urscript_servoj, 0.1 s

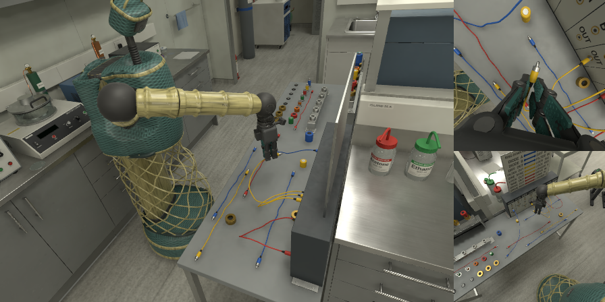R joints 133 45 42 104 -64 -66 13, 745 -279 168, 6 4 -100, 49 -87 -1, 12. Torso joints 614. Camera 915 -1163 875, -30 74 -60, 95 28 -12
servoj([2.3235, 0.7826, 0.7284, 1.8206, -1.1252, -1.1566, 0.2270])
rq_move(229)
set_torso([0.614])

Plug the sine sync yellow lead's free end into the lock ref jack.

servoj([2.3593, 0.7851, 0.6801, 1.7708, -1.1215, -1.1592, 0.4644])
rq_move(254)
set_torso([0.613])
